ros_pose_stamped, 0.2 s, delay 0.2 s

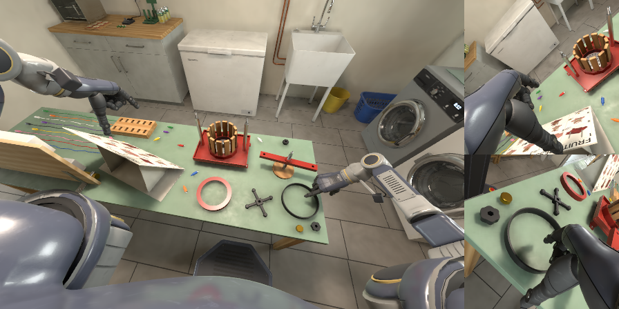R 419 -330 809, -1 0 -100, -23 97 0, 70, tips 15 -12 123, 15 103 125, 6 44 75, -10 40 66, -22 39 59. L 402 379 1171, 0 0 -100, -98 18 0, 72, tips 15 12 123, 15 -106 124, 6 -43 74, -10 -40 66, -21 -39 60. Base. Camera 105 12 1471, 58 9 -81, 15 -99 0
right_pose: {position: {x: 0.4188, y: -0.3296, z: 0.8086}, orientation: {x: 0.117, y: -0.993, z: -0.001, w: 0.004}}
right_gripper: {position: 0.0701}
right_thumb: {thumb_x: 0.0152, thumb_y: -0.0117, thumb_z: 0.1232}
right_index: {index_x: 0.0153, index_y: 0.1031, index_z: 0.1246}
right_middle: {middle_x: 0.0060, middle_y: 0.0436, middle_z: 0.0745}
right_ring: {ring_x: -0.0097, ring_y: 0.0399, ring_z: 0.0660}
right_little: {little_x: -0.0215, little_y: 0.0388, little_z: 0.0592}
left_pose: {position: {x: 0.4016, y: 0.3791, z: 1.1712}, orientation: {x: 0.642, y: -0.767, z: 0.000, w: 0.001}}
left_gripper: {position: 0.0717}
left_thumb: {thumb_x: 0.0151, thumb_y: 0.0123, thumb_z: 0.1230}
left_index: {index_x: 0.0155, index_y: -0.1055, index_z: 0.1237}
left_middle: {middle_x: 0.0058, middle_y: -0.0432, middle_z: 0.0742}
left_ring: {ring_x: -0.0098, ring_y: -0.0403, ring_z: 0.0659}
left_little: {little_x: -0.0214, little_y: -0.0393, little_z: 0.0597}
base: {forward: 0.0000, left: 0.0000, turn_left: 0.000}

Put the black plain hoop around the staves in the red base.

right_pose: {position: {x: 0.4195, y: -0.3347, z: 0.8141}, orientation: {x: -0.090, y: -0.993, z: -0.019, w: 0.071}}
right_gripper: {position: 0.0421}
right_thumb: {thumb_x: 0.0154, thumb_y: 0.0083, thumb_z: 0.1245}
right_index: {index_x: 0.0154, index_y: 0.0822, index_z: 0.1259}
right_middle: {middle_x: 0.0058, middle_y: 0.0438, middle_z: 0.0741}
right_ring: {ring_x: -0.0097, ring_y: 0.0399, ring_z: 0.0659}
right_little: {little_x: -0.0213, little_y: 0.0388, little_z: 0.0593}
left_pose: {position: {x: 0.3976, y: 0.3138, z: 1.1295}, orientation: {x: 0.660, y: -0.750, z: 0.023, w: 0.025}}
left_gripper: {position: 0.0716}
left_thumb: {thumb_x: 0.0150, thumb_y: 0.0120, thumb_z: 0.1231}
left_index: {index_x: 0.0157, index_y: -0.1058, index_z: 0.1242}
left_middle: {middle_x: 0.0057, middle_y: -0.0438, middle_z: 0.0748}
left_little: {little_x: -0.0212, little_y: -0.0394, little_z: 0.0596}
